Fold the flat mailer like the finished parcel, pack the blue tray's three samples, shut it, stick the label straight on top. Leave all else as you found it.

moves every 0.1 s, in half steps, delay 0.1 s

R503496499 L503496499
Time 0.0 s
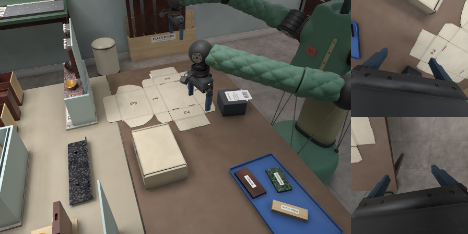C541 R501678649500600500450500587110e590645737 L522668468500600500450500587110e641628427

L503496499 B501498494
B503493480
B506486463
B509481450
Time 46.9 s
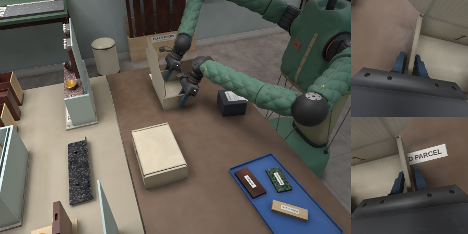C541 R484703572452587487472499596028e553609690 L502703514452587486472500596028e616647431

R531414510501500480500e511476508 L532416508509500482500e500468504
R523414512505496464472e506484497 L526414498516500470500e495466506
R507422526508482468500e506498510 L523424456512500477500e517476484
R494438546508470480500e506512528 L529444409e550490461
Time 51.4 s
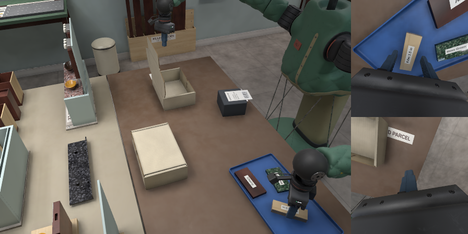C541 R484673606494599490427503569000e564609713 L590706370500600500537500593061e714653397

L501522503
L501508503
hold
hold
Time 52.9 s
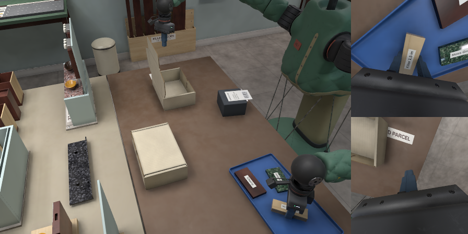C541 R483674606494599490427503569000e563609713 L590707370500600500537500593037e715654397

L498388508
L480382535500496500500e460476499
L459406565500490500500e446476499
L440442588498486499500e430480500
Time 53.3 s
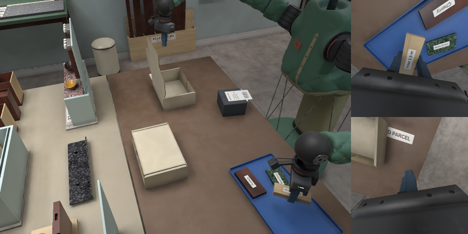C541 R484673607494599490427503569000e564609714 L586685377500600500534500594037e710649397

L431476602500484500500e425484501
L427490609500482500500
L429492610500482500500
L428492611502482501500
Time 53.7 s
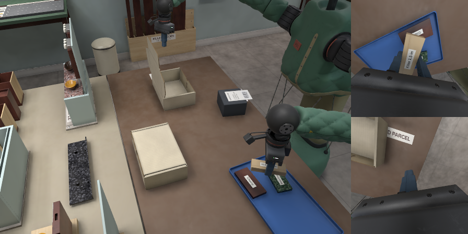C541 R483674606494599490427503569000e563609713 L570682400500600499521500598037e695646397

L428494611502482501500
L425494612500480500500e401486516
L426492610499480502500e399486520
L427492609499482502500e399488524
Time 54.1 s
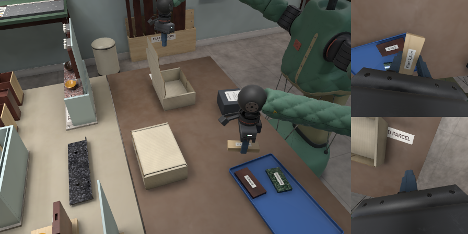C541 R483673606494599490427503569000e563609713 L554681423500600500506500600037e677644400

L426494610500482500500e397488529
L427492609502482501500e394488535
L429490610502482501500e394488539
L427492613500482500500
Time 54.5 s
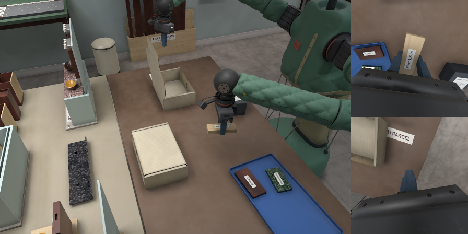C541 R483674606494599490427503569000e564609713 L538681447500600500493500600037e657640407

L428494611499482502500
L429494610499480502500e395496554
L432494613500482500500e393490562
L438494619500484500500e399492564
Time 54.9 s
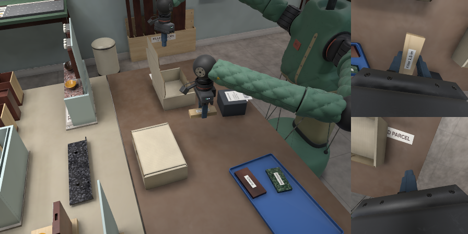C541 R483673606494599490427503569000e564609714 L522680471501600500478500598037e636638417

L447496619501486503500e405498565
L452496622501490503500e407498569
L457498624e410502573
L462500625e413504576
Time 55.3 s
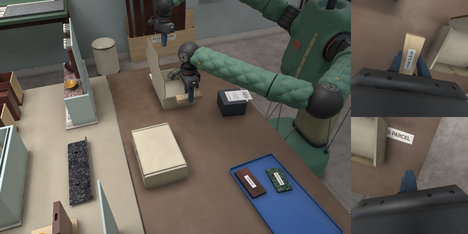C541 R483674607494599489427503569000e564609714 L510680497500600500471500596037e618636431

L462500625e414502582
L461500622e420502584
L459498625e420502592
L462498625e422504597
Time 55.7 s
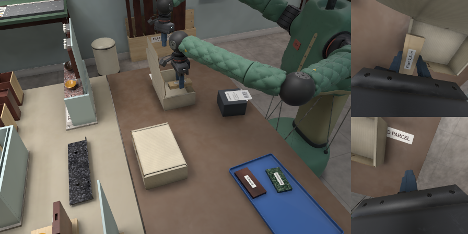C541 R483674607494599489427503569000e564609714 L501681525500600500471500596037e602634448

L463498623e427504600
L461502622e428510607
L462510616e436516604
L468542600e444532595
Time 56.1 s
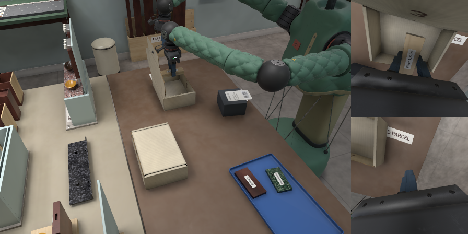C541 R483674607494599489427503569000e564609714 L492682552500600500471500596037e588634469

L476576576e458548573
L489606539e471566543
L499614511e483568520
L503586499
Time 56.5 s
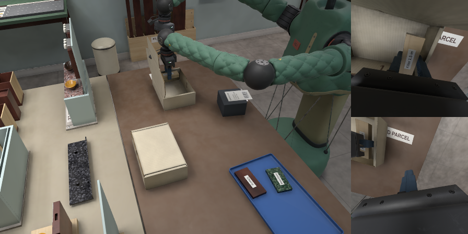C541 R483674607494599489427503569000e564609713 L489703562500600500471500596037e583645477

L503540499
L504514500
L504508500
hold
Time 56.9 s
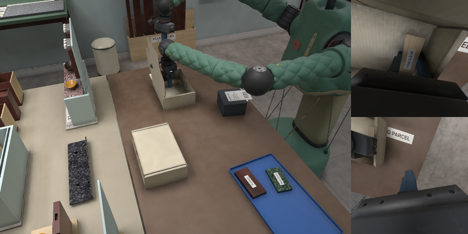C541 R483673607494599489427503569000e564609714 L489710563500600500472500596037e582648476

hold
L502500496500500500510
L502500496500500500507
hold
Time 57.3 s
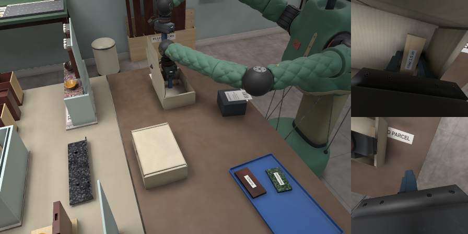C541 R483674607494599489427503569000e564609713 L489710563500600500472500596047e582649476

hold
L501496498
L503482499
L503462499
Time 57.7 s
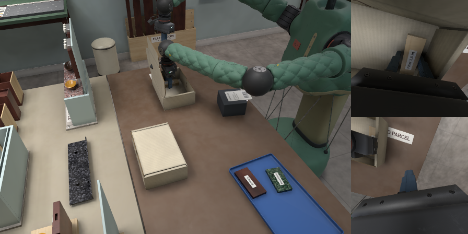C541 R483674607494599489427503569000e564609713 L489709563500600500471500596044e582648476

L503430499
L505406496e498460512
L511392479
L518398453
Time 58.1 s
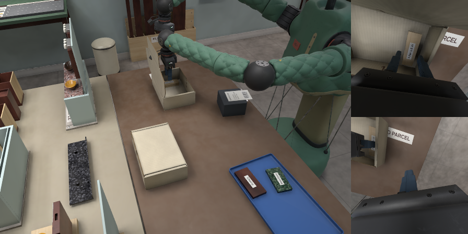C541 R483674607494599489427503569000e564609713 L490692561500600500471500596044e584639475

L528428416
L538462384e543492423
R502498496502500501500 L545486370e553500412
L546490373e556510414
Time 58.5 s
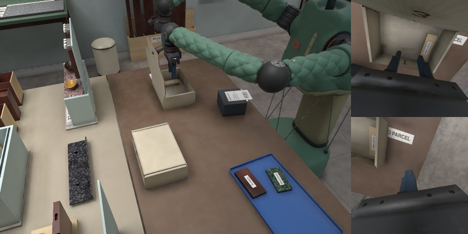C541 R483674606494599490427503569000e564609713 L497682539499600500471500596044e595634457

L546496373e559514418
L545496370498498499528e560512423
L545496370498486499500e562510429
L545496370500472500500e566512431
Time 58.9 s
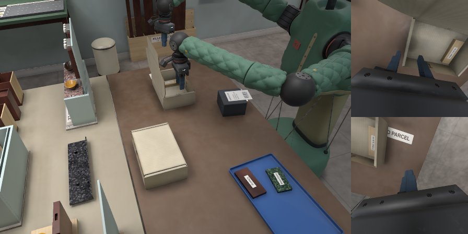C541 R483674607494599490427503569000e564609713 L506681511499600500468500595054e610635438

L549496372501462498500e568514434
L554496375501458498500e571512438
L560496376500458500500e574512440
L568498380500456500500e581512441
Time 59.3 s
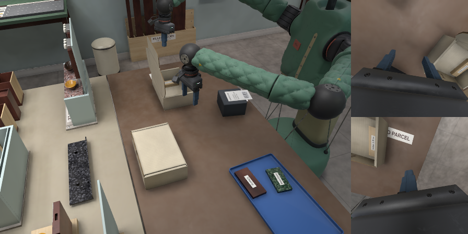C541 R483674607494599490427503569000e564609713 L517681483500600500441500581072e629637422

L575500388500456500500e582512446
L580500391500458500500e585514450
L589500395498458499500e594518450
L592502402498458499500e593516456
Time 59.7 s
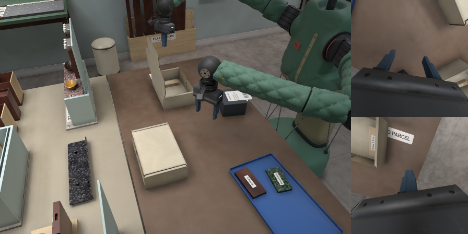C541 R483674606494599490427503569000e564609713 L534682459499600500418500558072e651639409

L596502403500456500500e597514461
L598504403501456498500e603520463
L597502404501458498500e599518471
L597502404500456500500e602520474
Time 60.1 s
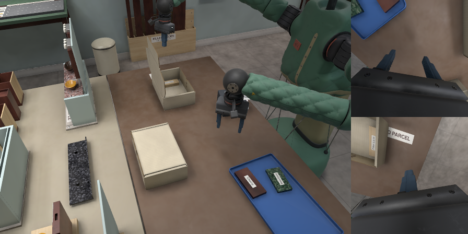C541 R483673606494599490427503569000e563609713 L555683438500600500404500528072e676642401

L595502405500456500500e601520480
L594504407498458499500e595516487
L597510406498458499500
L594520411500460500500
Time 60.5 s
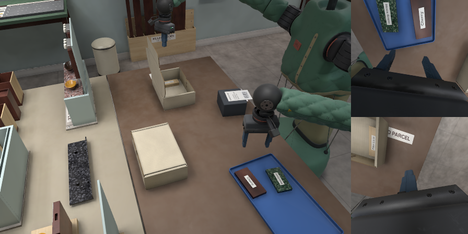C541 R483674606494599490427503569000e563609713 L576685417499600500400499496072e700646397

L586544418501470498500
L575562426501482498500
L542544459498492499500
L515518488
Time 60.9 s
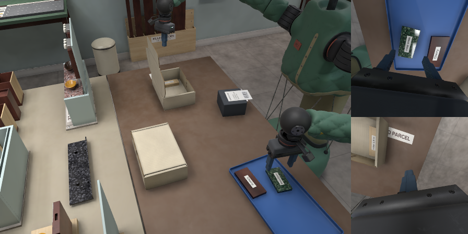C541 R484673606494599490427502569000e563609713 L591696402500600500402500480072e717652397

R500498504
hold
L501496503
hold
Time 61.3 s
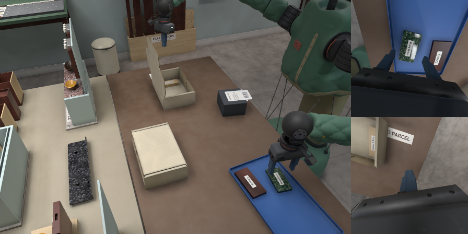C541 R483674606494599490427503569000e563609713 L591696402500600500402500480072e717652397

hold
hold
L502518501500502500497
L504540500
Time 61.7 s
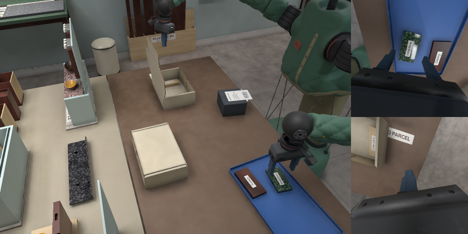C541 R483674606494599490427503569000e563609713 L591698402500600500402500481069e717652397

L504550500
L502546501
L502534501
L501520503
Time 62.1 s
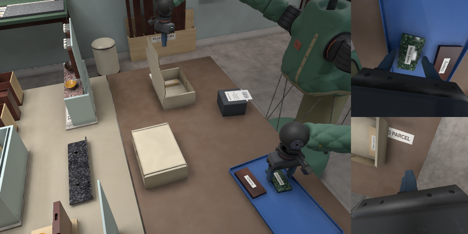C541 R483674606494599490427502569000e563609713 L591708402500600500402500481069e718654397

hold
L501498503500500500471
L504496502
L505496503
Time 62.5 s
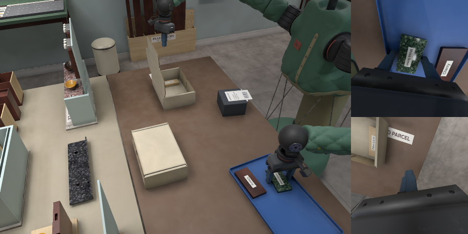C541 R483674606494599490427503569000e563609713 L591710402500600500402500481055e718654397

hold
hold
hold
L502484501
L502466501
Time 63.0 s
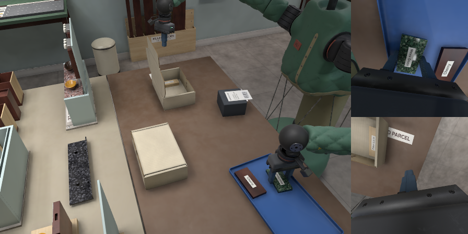C541 R483674606494599490427502569000e563609713 L592709402500600500402500481054e718654397

L501422503e488484501
L495384509500502500500e476476499
L472380533500516500500e447474497
L447404558500534500500e420474497
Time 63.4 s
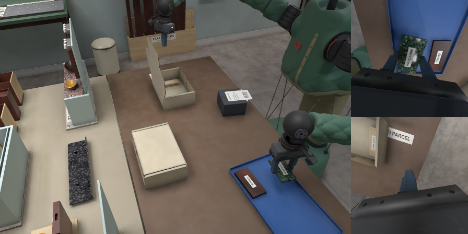C541 R484673606494599490427502569000e563609713 L589689404500600500401500486054e715650397

L422442581500544500500e399474499
L411472593500548500500e385478503
L406490598500550500500e378480508
L409492597500550500500e380480514
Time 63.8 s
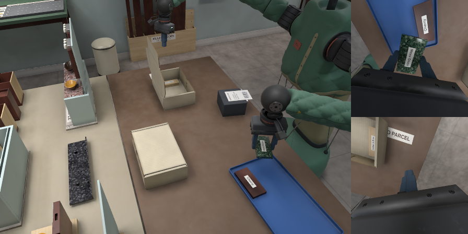C541 R483674606494599490427503569000e563609713 L571682422500600500402500520054e694645397

L408490598499552502500e377484519
L410490595499550502500e379488525
L408492598500550500500e375484532
L409492597500548500500e376484539
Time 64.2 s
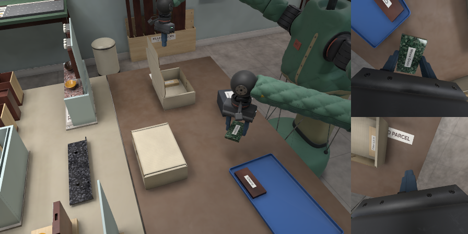C541 R483674606494599490427502569000e563609713 L551681443501600500417501555054e670641402

L406490598501550503500e375488545
L410490595501548503500e377494551
L411490596500548500500e381494555
L414494600500550500500e379498563
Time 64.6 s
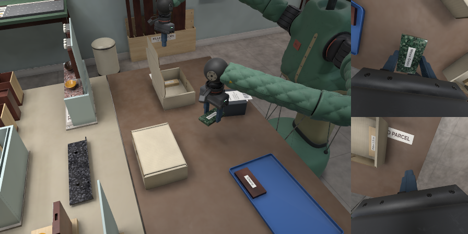C541 R483673606494599490427502569000e564609713 L530680464500600500443500582054e645638412

L419494607499550502500e386498567
L427494613499546502500e393496570
L441494618499528502500e402498571
L451496623e408504572
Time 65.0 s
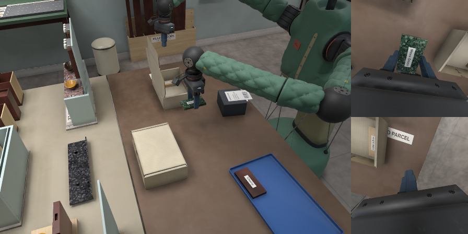C541 R483674607494599490427503569000e564609713 L514680488500600500471501596054e624636426

L457498629502502501500e410502577
L460500624e415500580
L458500627e413502588
L457498624e419502591
